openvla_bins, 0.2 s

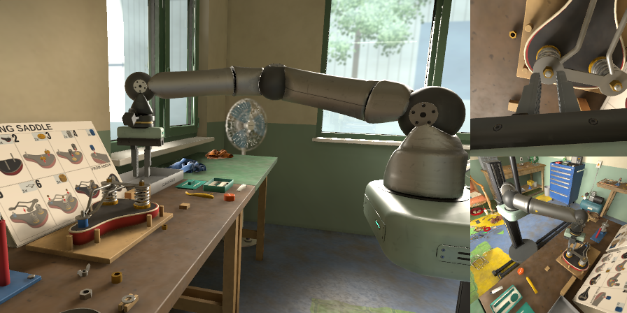R -251 42 811, -3 99 14, -100 -2 -8, 19. Base. Camera 313, 3 -99 -15

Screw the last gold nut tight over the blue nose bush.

144 129 121 129 94 123 43 128 128 128
